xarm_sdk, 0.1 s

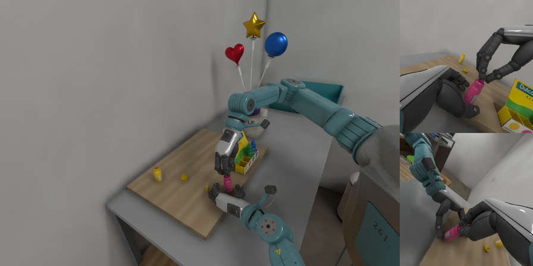R 488 -275 111, 1 8 -100, 71 71 6, 0, tips 15 40 124, 24 55 125, 6 54 125. L 490 -265 46, -13 -94 -33, -99 14 0, 52, tips 15 -13 124, 21 -80 126, 4 -80 126. Base. Camera 575 215 555, -2 -86 -51, -100 6 -7
right.set_servo_cartesian([487.6, -275.2, 110.6, 176.3, -2.7, 135.1])
right.set_gripper_position(0)
right.move_thumb(15.3, 40.2, 124.0)
right.move_index(24.4, 54.9, 125.2)
right.move_middle(5.9, 54.3, 124.7)
left.set_servo_cartesian([489.5, -265.3, 46.0, -179.7, -71.0, -98.3])
left.set_gripper_position(459)
left.move_thumb(14.9, -13.3, 124.4)
left.move_index(21.0, -80.2, 125.8)
left.move_middle(3.6, -80.0, 125.7)
base.move(0.0, 0.0, 0.0)

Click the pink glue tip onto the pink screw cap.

right.set_servo_cartesian([487.1, -274.8, 125.2, 176.4, -2.6, 135.1])
right.set_gripper_position(4)
right.move_thumb(16.3, 47.2, 122.0)
right.move_index(22.7, 49.5, 123.0)
right.move_middle(5.8, 50.6, 123.0)
left.set_servo_cartesian([489.6, -265.3, 46.0, -179.7, -71.0, -98.3])
left.set_gripper_position(458)
left.move_thumb(15.1, -13.7, 124.3)
left.move_index(21.0, -80.4, 125.8)
left.move_middle(3.7, -80.1, 125.6)
base.move(-0.1, 0.0, 0.0)
